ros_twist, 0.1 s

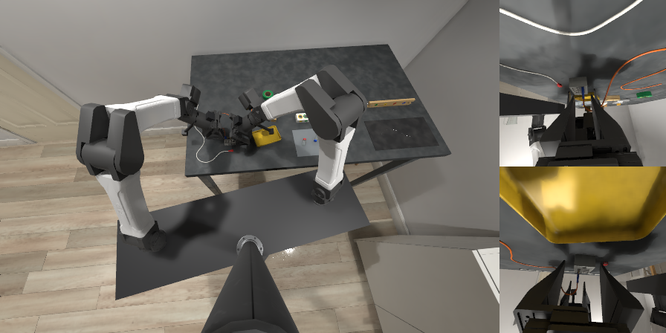R 400 -61 822, 12 68 -72, -98 18 1, 62. L 419 9 850, -15 -73 -67, 98 -20 -1, 28. Camera 8 -14 1480, 35 -9 -93, -25 -97 0

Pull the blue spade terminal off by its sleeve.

right_twist: {linear: {x: 0.003, y: 0.016, z: -0.020}, angular: {x: 0.00, y: 0.00, z: 0.00}}
right_gripper: {position: 0.062}
left_twist: {linear: {x: 0.000, y: -0.009, z: -0.003}, angular: {x: 0.00, y: 0.00, z: 0.00}}
left_gripper: {position: 0.028}
